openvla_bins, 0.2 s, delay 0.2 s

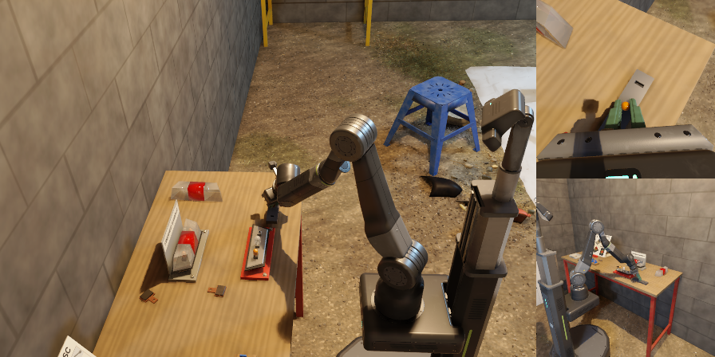R 20 90 1944, -20 43 88, 86 -35 37, 14. Base. Camera 2165, -6 -78 -62

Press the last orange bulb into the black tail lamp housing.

127 125 125 128 128 128 9 128 128 128
